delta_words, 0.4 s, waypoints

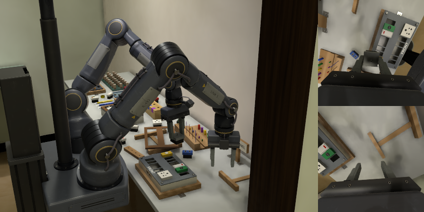R 215 705 1232, 0 100 0, 100 0 -10, 60. L 56 667 1405, 6 100 -8, -81 0 -59, 43. Base. Camera 1576, -1 36 93, 100 2 0

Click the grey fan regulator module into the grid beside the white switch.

R right 0 L left 10 down 40 near 72 cw 12 close 10 B500500500
